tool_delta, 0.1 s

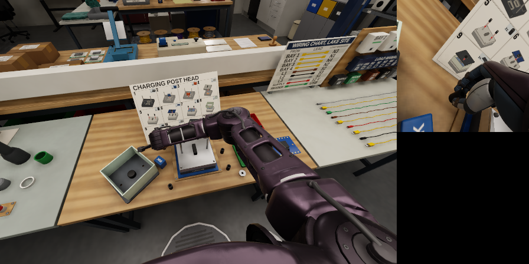R -170 588 383, 0 100 0, -22 0 97, 9, tips 13 27 104, 21 48 106, 6 49 106, -9 35 47, -18 35 42. Base. Head -13 52. Camera 638, 0 78 62, 100 0 0

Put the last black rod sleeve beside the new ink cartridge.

R501500523499500501491t501515495i498492497m499492496r500500500l500500500 B500500500
